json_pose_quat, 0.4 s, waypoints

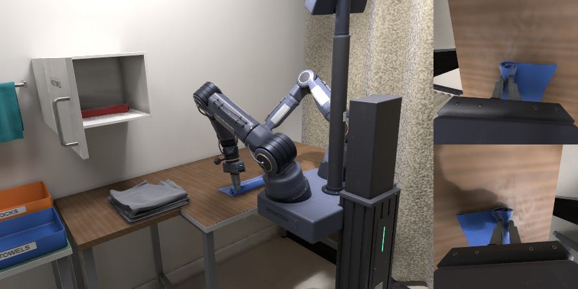R 421 -115 34, -22 -1 -97, -97 -1 22, 13. L 418 108 37, -21 0 -98, 98 2 -21, 9. Base. Camera -726 942 665, 81 -52 -28, -55 -83 -6
{"right": {"position": [0.421, -0.115, 0.034], "rotation": [0.082, 0.706, -0.699, -0.077], "gripper": 0.013}, "left": {"position": [0.418, 0.108, 0.037], "rotation": [0.076, -0.697, -0.709, 0.076], "gripper": 0.009}, "base": [0.000, 0.000, 0.000]}

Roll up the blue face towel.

{"right": {"position": [0.426, -0.115, 0.041], "rotation": [0.187, 0.697, -0.669, -0.176], "gripper": 0.009}, "left": {"position": [0.416, 0.108, 0.043], "rotation": [0.177, -0.668, -0.698, 0.188], "gripper": 0.008}}
